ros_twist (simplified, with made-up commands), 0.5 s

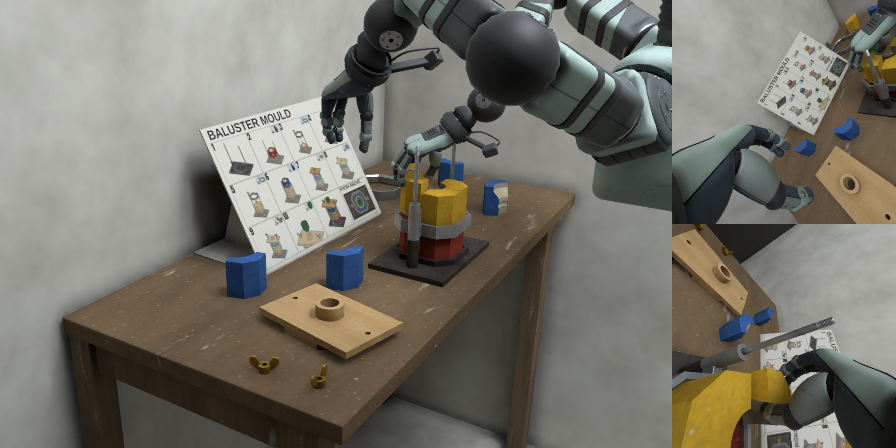R 485 -26 166, 31 -7 -95, 69 70 18, 31, tips 13 17 105, 20 60 105, 5 60 105, -8 36 46. L 441 289 323, 1 0 -100, -94 35 -1, 53, tips 13 -7 105, 20 -72 106, 5 -72 105, -8 -34 55. Base. Camera -98 1198 598, 49 -79 -36, -85 -53 0

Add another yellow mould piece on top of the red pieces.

right_twist: {linear: {x: -0.002, y: -0.003, z: -0.029}, angular: {x: -0.02, y: 0.02, z: 0.04}}
right_gripper: {position: 0.016}
right_thumb: {thumb_x: 0.000, thumb_y: 0.000, thumb_z: 0.000}
right_index: {index_x: 0.000, index_y: 0.000, index_z: 0.000}
right_middle: {middle_x: 0.000, middle_y: 0.000, middle_z: 0.000}
right_ring: {ring_x: 0.000, ring_y: 0.000, ring_z: 0.000}
left_twist: {linear: {x: 0.000, y: 0.000, z: 0.000}, angular: {x: 0.00, y: 0.00, z: 0.00}}
left_gripper: {position: 0.053}
left_thumb: {thumb_x: 0.000, thumb_y: 0.000, thumb_z: 0.000}
left_index: {index_x: 0.000, index_y: 0.000, index_z: 0.000}
left_middle: {middle_x: 0.000, middle_y: 0.000, middle_z: 0.000}
left_ring: {ring_x: 0.000, ring_y: 0.000, ring_z: 0.000}
cmd_vel: {linear: {x: 0.000, y: 0.000}, angular: {z: 0.000}}
